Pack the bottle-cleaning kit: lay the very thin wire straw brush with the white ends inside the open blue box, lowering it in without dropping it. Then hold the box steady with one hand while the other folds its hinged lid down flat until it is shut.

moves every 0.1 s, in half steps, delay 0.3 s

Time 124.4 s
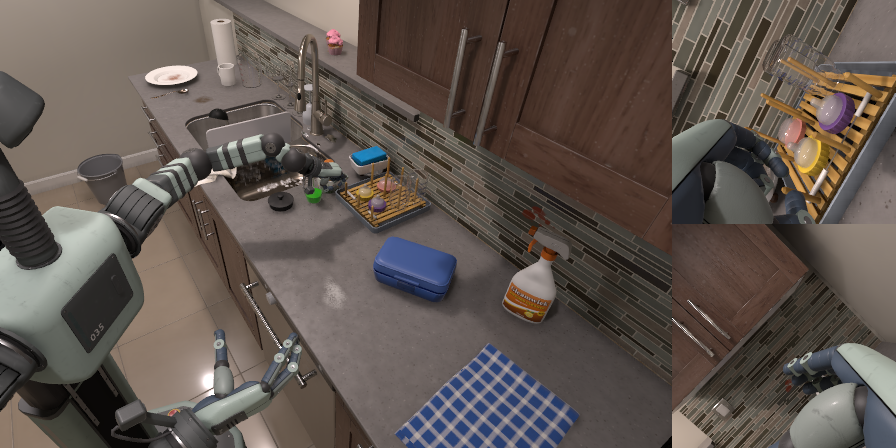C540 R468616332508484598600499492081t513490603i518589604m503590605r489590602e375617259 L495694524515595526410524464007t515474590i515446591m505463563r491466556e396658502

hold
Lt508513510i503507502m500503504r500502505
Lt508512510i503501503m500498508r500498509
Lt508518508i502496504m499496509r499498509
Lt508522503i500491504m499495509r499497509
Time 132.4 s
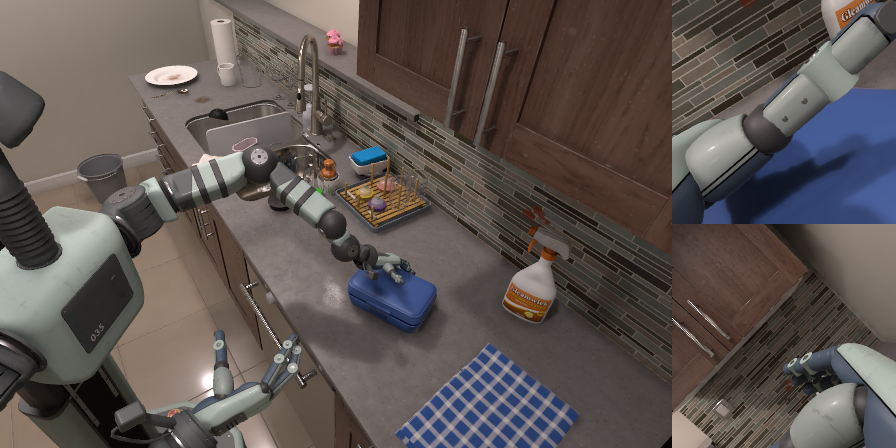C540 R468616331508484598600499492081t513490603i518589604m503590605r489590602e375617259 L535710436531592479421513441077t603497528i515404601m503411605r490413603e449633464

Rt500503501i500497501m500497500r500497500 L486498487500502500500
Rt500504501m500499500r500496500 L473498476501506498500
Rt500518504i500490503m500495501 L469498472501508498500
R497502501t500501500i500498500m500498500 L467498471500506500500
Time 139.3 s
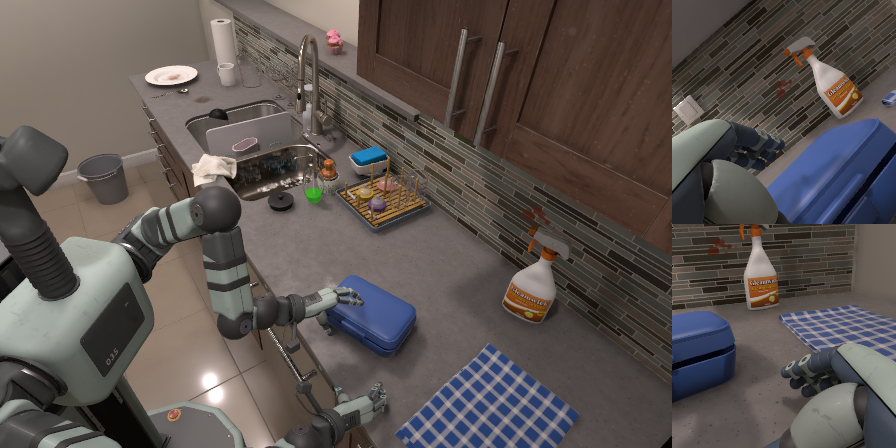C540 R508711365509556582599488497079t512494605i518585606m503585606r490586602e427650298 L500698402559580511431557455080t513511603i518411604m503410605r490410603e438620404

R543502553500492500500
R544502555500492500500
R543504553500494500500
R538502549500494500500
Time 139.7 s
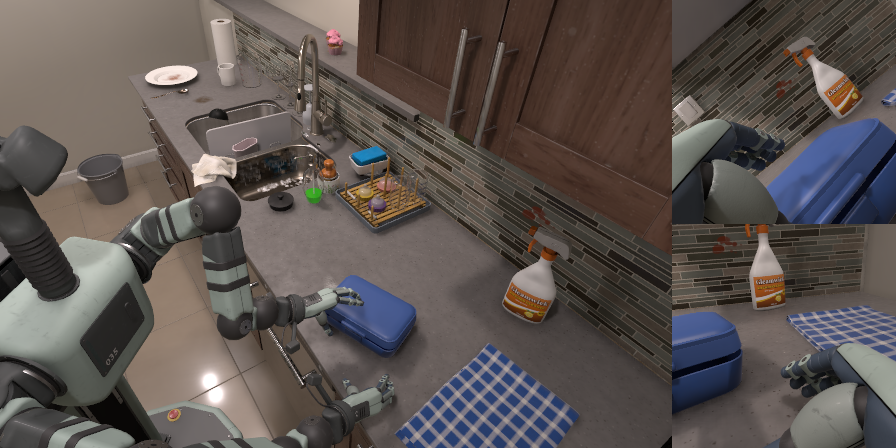C540 R513712371507557582599488500079t512494604i518585606m503585606r490586602e430655305 L500698402559580511431557455080t513511603i518411604m503410605r490410603e438620404

R532500544501494498500
R519498538
R506500533500500500500e492546560
R500498526e491532548
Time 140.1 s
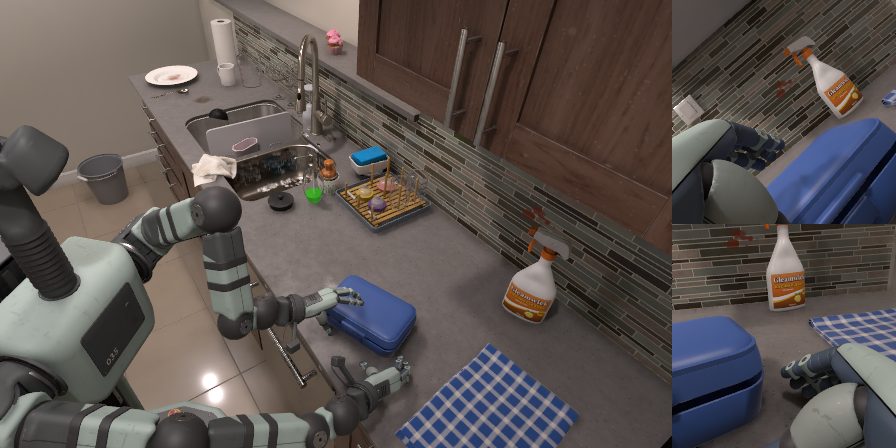C540 R523713382501557582599489506079t512494604i518585606m503585606r490586602e434667320 L500698402559580511431557455080t513511603i518411604m503410605r490410603e438620404

R496500520e490528545
R495500511e490516533
Re496506516
hold
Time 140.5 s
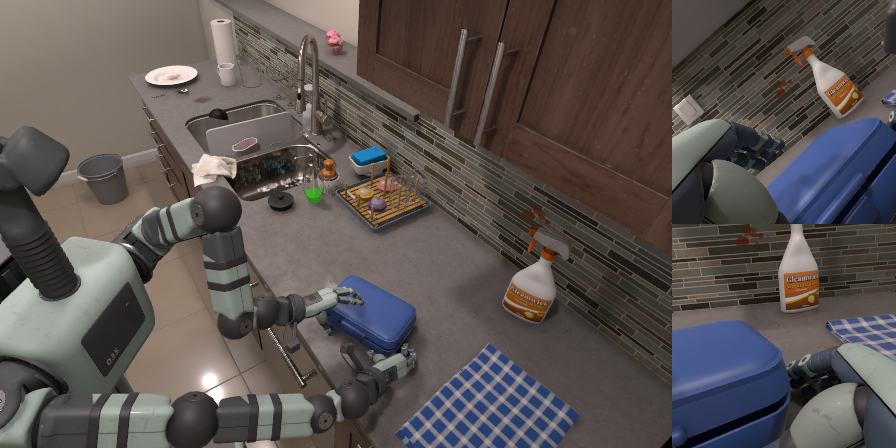C540 R527714390500556583599489508079t512494604i518585606m503585606r490586602e433678334 L500698402559580511431557455080t513511603i518411604m503410605r490410603e438620405

R492496499
Re500502496
hold
hold
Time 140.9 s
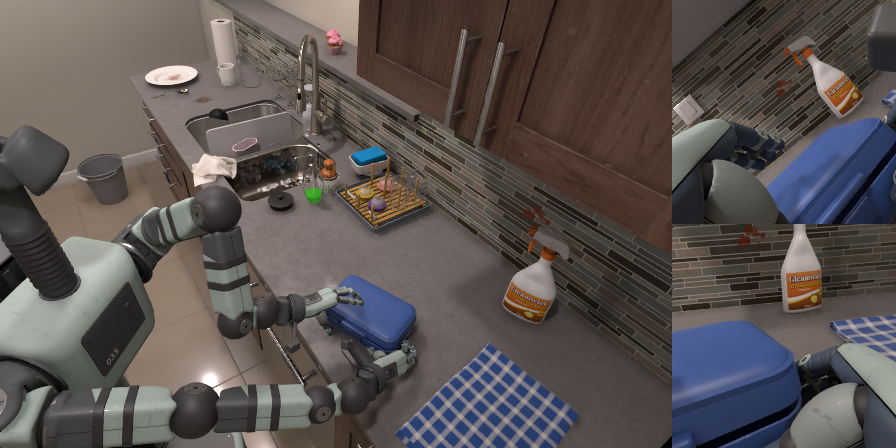C540 R527714392500556583599489508079t512493604i518585606m503585606r490586602e431680338 L500698402559580511431557455080t513511603i518411604m503410605r490410603e438620404

Rt500501500i500501500r500499500 L501502503t500494501i500501500m500501500r500501500
Rt501500500i500498500m500496500r500496500 L503506503501498498500t500490501i500504501m500505500r500504500e499508487
Ri500494500m500493500r500492500 L505508504501496498500i500505501r500505500e497508477
R493498497i500492500m500490500r500490500 L506506502501494498500i500507501m500505500e498510480
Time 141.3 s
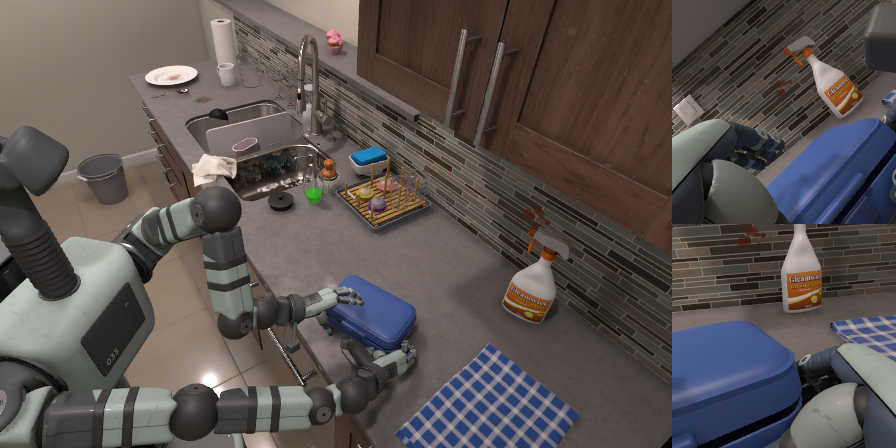C540 R527714392500557582599489508079t512493604i518585606m503585606r490586602e432680338 L500698402559580511431557455080t513511603i518411604m503410605r490410603e438620404

Rm500489499r500489500 L506508502i500506500m500505500r500503499e499510482
Ri500508498m500489500r500489500e502496496 L505508504500496500500t500498501i500501500m500501500r500505500e498510484
R493498501t500502500i500508499m500496500r500497500 L505506504501496498500t500500501i500501500m500503500r500504500e500512485
Rt500504500i500502499m500503500r500501500e502498496 L505508504501496498500e500514485
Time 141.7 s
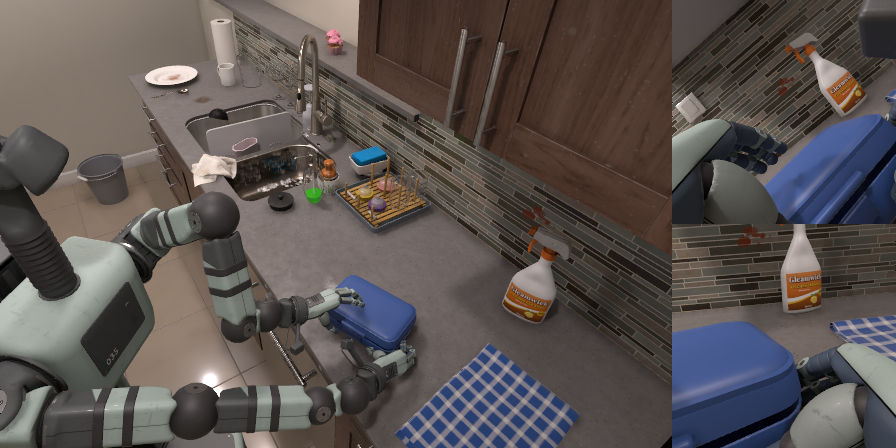C540 R527714392500557583599489508073t513493604i517579607m503578606r490578602e431680338 L502700403560579513433558453072t513501604i518416605m503415605r490415603e437621401

R491500501i500497500r500503500 L505508504500496500500
R493498497m500503500 L507506505501496498500
Rt500502501i500499500m500499500r500499500 L505508504501496498500
Rm500499500r500499500 L505508504501496498500
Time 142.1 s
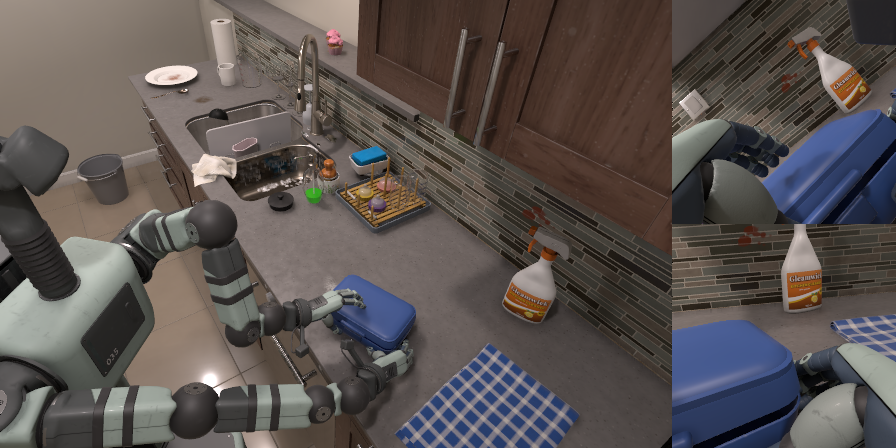C540 R527714392500557583599489508070t513495604i517583606m503571605r490571602e432679338 L504702404560579515435559452069t513501605i518419605m504419605r490420602e436623397

L505506504501496498500
Rt500501500 L505506504501496498500
hold
hold
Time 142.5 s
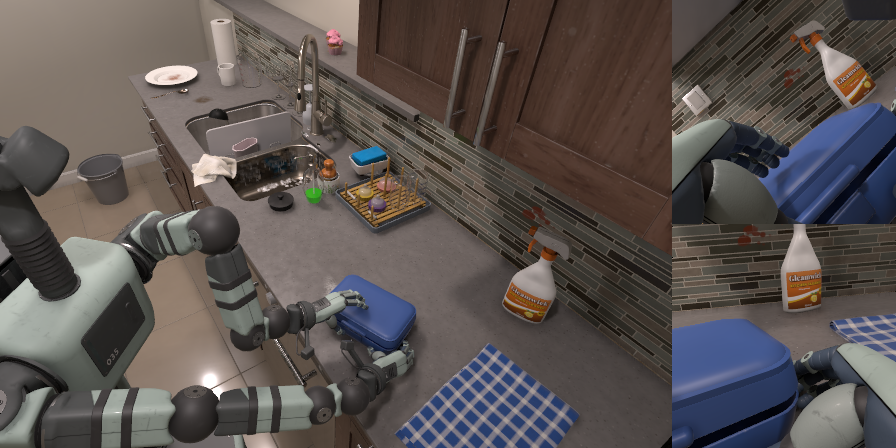C540 R527715392500557582599489508067t513497605i517581606m503573605r490571602e432679336 L505704405560578517437559450068t513501605i518420605m504420605r490420602e438626396

hold
R492498499
Rm500499500r500499500
Rt500503500i500497500m500495500r500495500
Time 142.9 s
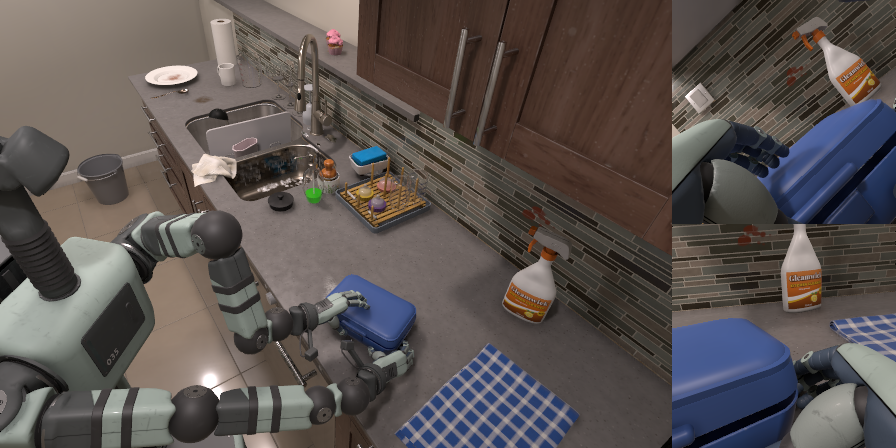C540 R527715392500557582599489508066t513498605i517580606m503573605r490571602e432679336 L506704406560578518438560449068t513501605i518420605m504420605r490420602e438628396

Rt500507500i500493500
Rt500510500i500491500m500495500r500495500
Rt500499500i500502500m500499500r500501500
Ri500503500m500501500 L498498504500498500500
Rt500499500i500501500m500498500r500501500 L501496509500496500500
Ri500498500m500498500r500498500 L504496510
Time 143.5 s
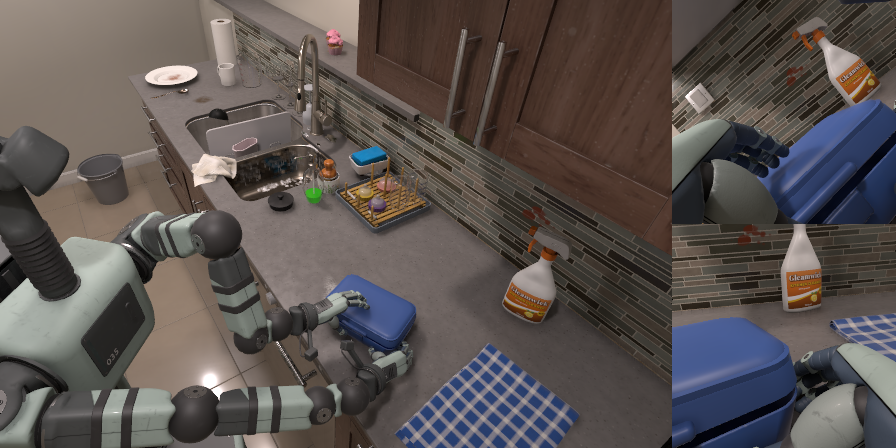C540 R527715392500557582599489508056t512503605i517575606m503568605r490567602e432679336 L506705406560578518438560449068t513501605i518420605m504420605r490420602e438627396

Rt500499500i500501500m500499500r500499500 L505496509
Rt500501500i500498500m500499500r500498500 L503494508
Rt500505500i500495500 L501490507
Rt500509500i500491500 L500486504500498500500
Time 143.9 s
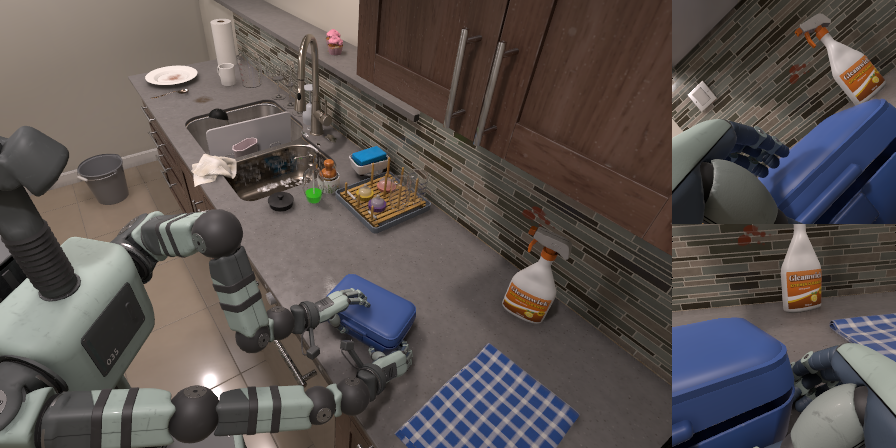C540 R527715392500557583599489508057t512502605i517577606m503566605r490567602e432679336 L507704407560578519439560448068t513501605i518420605m504420605r490420602e439627397

Rt500509500i500499500m500499500 L498480504
Rt500498500i501502500 L499474502t500499499
L501470503
Rt500498500i500499500 L500470504
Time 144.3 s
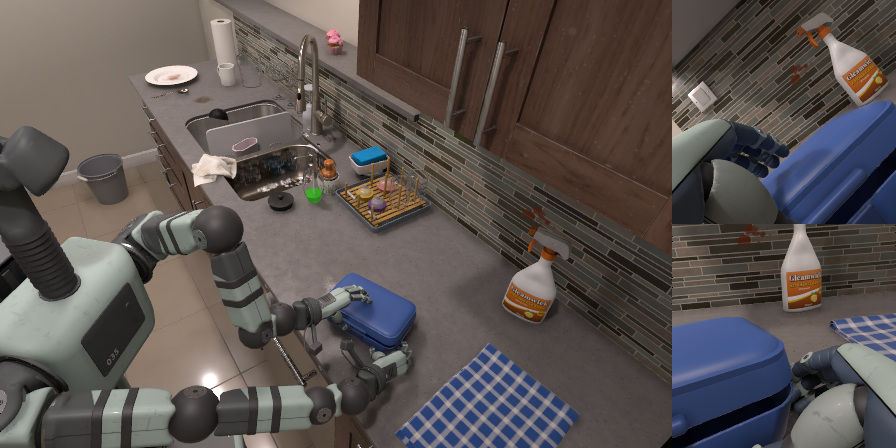C540 R527715392500557582599489508051t512505605i517573606m503565605r490566602e432679336 L508703408560578520439560447069t513502605i518420605m504420605r490420602e439626398

L500472504
Rt500498499i500501499 L500478504
Rt500501499i500498499
Rt500505500i500496500 Lt499499501
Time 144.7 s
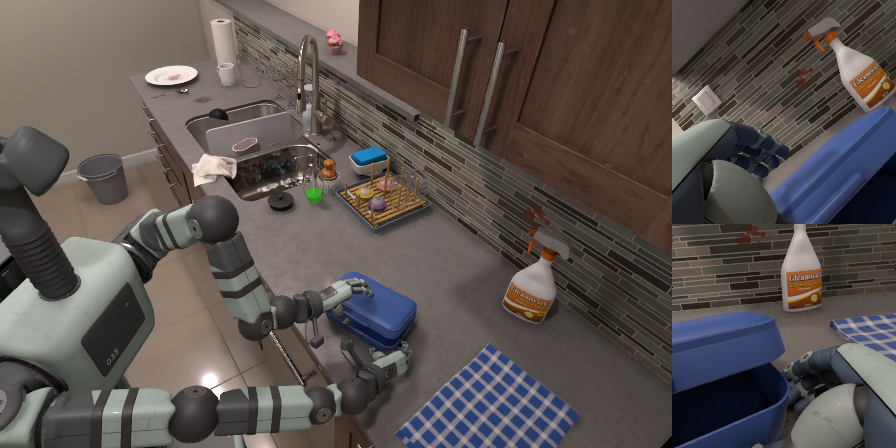C540 R527715392500557582599489508052t512505605i518574606m503565605r490565602e432679336 L509697409560578520440560447068t513501604i518420605m504420605r490420602e437621400

Ri500494500
Rt500506500i500499500
Rt501500500r500499500
Rt501500500i500499500r500498500
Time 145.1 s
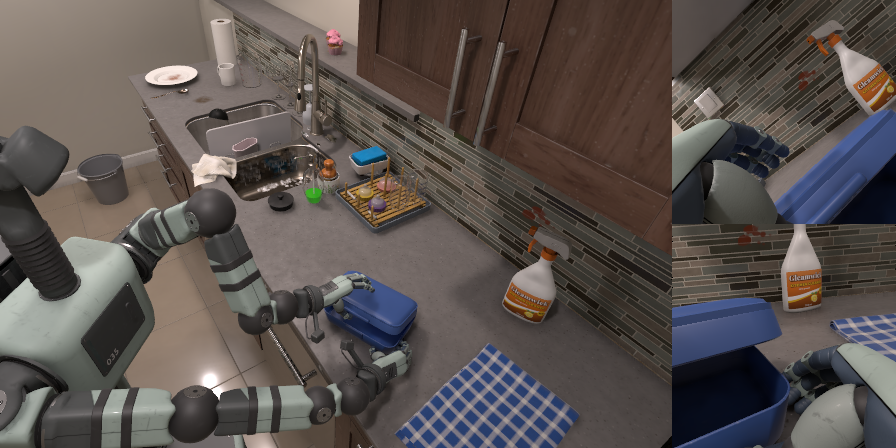C540 R527715392500557582599489508050t512506604i518572605m503565605r490565602e432679336 L509694410560578520440560447069t513501604i518420605m504420605r490420602e436619402

Rt500499500i500499500r500499500 L500498504
Rr500501500 L502494510500502500500
Rt500499500i500501500m500501500r500502500 L505486515t501499500
Rt500498500m500502500r500503500 L508476516
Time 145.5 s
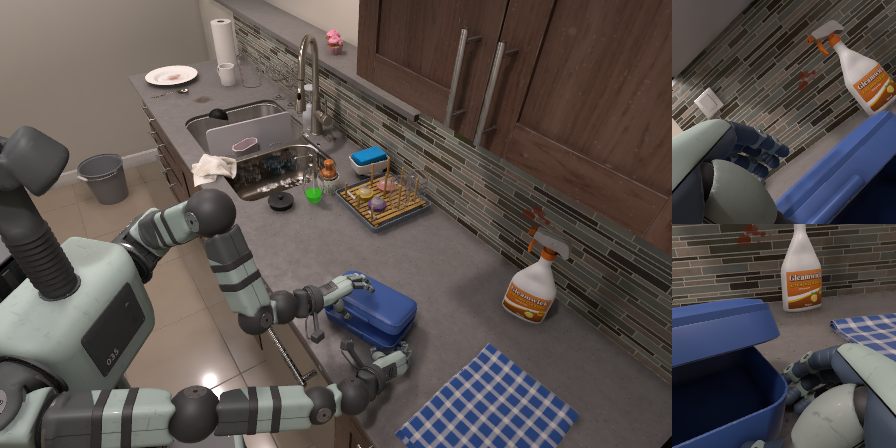C540 R527715392500557582599489508046t513509605i517571605m503565605r490564602e432679336 L509694410560578520440560447068t512501605i518420605m504420605r490420602e436619402

Rt500496500i500503500m500507500r500507500 L508470516
R493496497t500497500i500501500m500507500r500507500 L508464516
R493482495t500499500i500501500 L510464517
R495468491 L512462518
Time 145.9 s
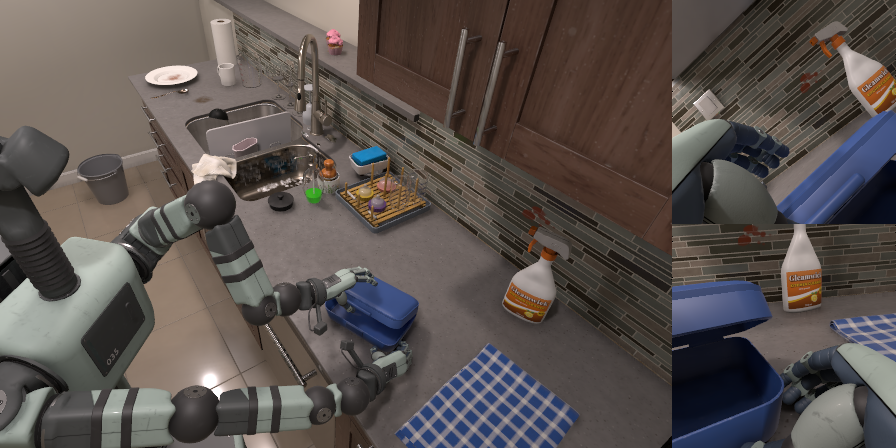C540 R527715392500557582599489508048t512508605i518571605m503566605r490567602e432679336 L511691413560578519439560448068t513501605i518420605m504420605r490420602e435617405

R496460494 L513464521t499500500
R496460498 L512466523
R501472509 L511470520
R502490512 L508478516
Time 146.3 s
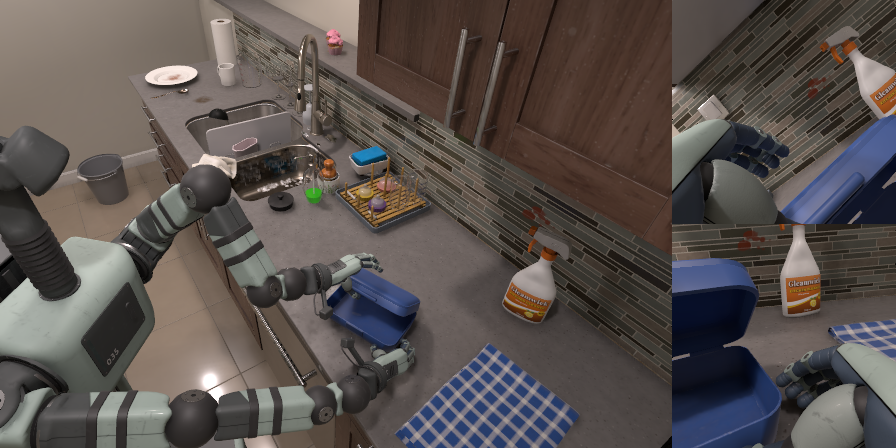C540 R527710391500557583599489508054t512506605i518573605m503572605r490573602e433675332 L514683417560578519439560448068t513500605i518420605m504420605r490420602e433612410

R496500509 L504488510
hold
hold
hold
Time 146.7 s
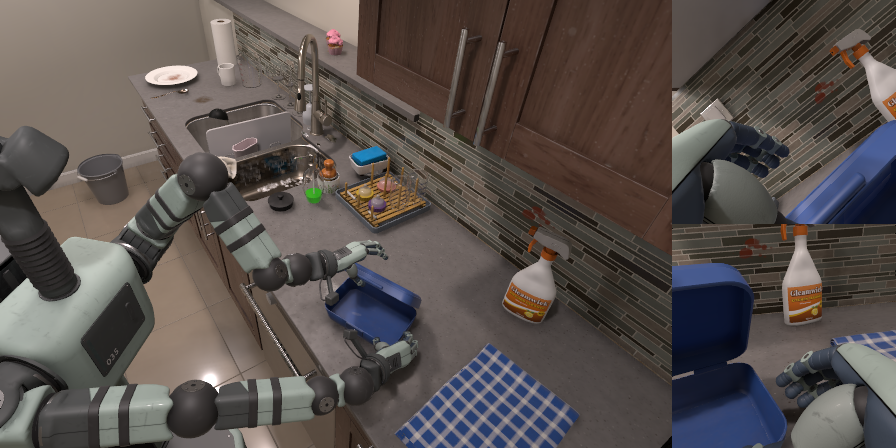C540 R528706393500557582599489508054t512506605i518573605m503572605r490573602e433674336 L517678421560578519439559448068t512501605i518420605m504420605r490420602e431609415

R493498497
hold
R492498503 L500494504
R491498507 L506488511
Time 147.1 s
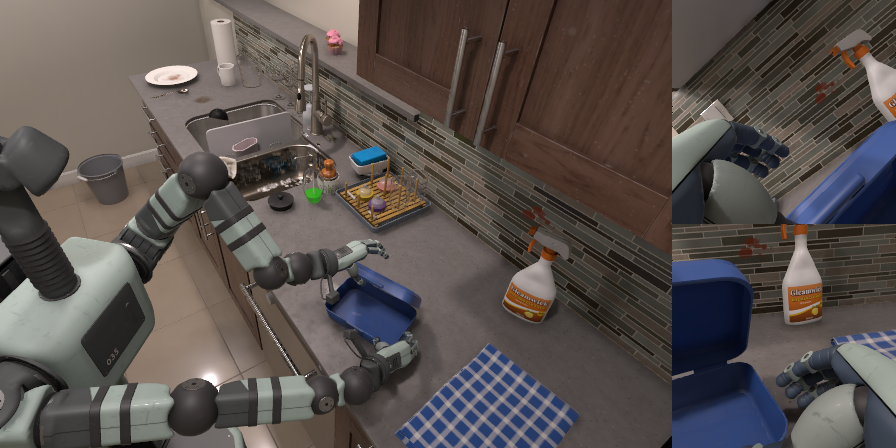C540 R528706393500557583599489508054t512506605i518573605m503572605r490573602e433675337 L517678421560578519439560448068t512501605i518420605m504420605r490420602e431609416

R491498511e494504519 L512482518
R489500515e495500513 L513480521
R488500512e499496497 L513482521
L513484521500502500500
